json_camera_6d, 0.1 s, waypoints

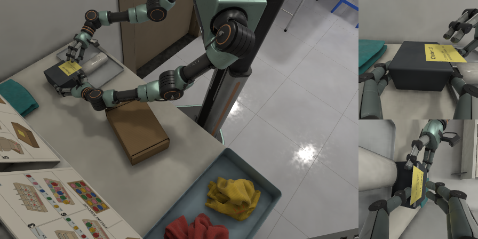R -506 -279 1251, -36 91 -20, 1 -21 -98, 26, tips 0 -20 144, 12 23 147, -12 23 147. L -518 -175 1227, -76 -40 52, 64 -60 48, 104, tips 0 64 145, 12 -57 147, -12 -57 147. Base. Camera 1080, 12 -50 -86
{"right": {"position": [-0.506, -0.279, 1.251], "rotation": [0.934, 0.351, -0.064, 0.010, -0.207, -0.978], "gripper": 0.026, "thumb": [0.000, -0.020, 0.144], "index": [0.012, 0.023, 0.147], "middle": [-0.012, 0.023, 0.147]}, "left": {"position": [-0.518, -0.175, 1.227], "rotation": [-0.122, -0.694, -0.710, 0.642, -0.601, 0.477], "gripper": 0.104, "thumb": [0.000, 0.064, 0.145], "index": [0.012, -0.057, 0.147], "middle": [-0.012, -0.057, 0.147]}, "base": [0.000, 0.000, 0.000]}

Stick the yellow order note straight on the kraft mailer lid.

{"right": {"position": [-0.506, -0.278, 1.255], "rotation": [0.936, 0.346, -0.070, 0.013, -0.230, -0.973], "gripper": 0.029, "thumb": [0.000, -0.023, 0.145], "index": [0.012, 0.023, 0.147], "middle": [-0.012, 0.022, 0.146]}, "left": {"position": [-0.519, -0.170, 1.229], "rotation": [-0.142, -0.677, -0.723, 0.648, -0.615, 0.449], "gripper": 0.089, "thumb": [0.000, 0.028, 0.146], "index": [0.012, -0.031, 0.147], "middle": [-0.012, -0.031, 0.147]}, "base": [0.000, 0.000, 0.000]}
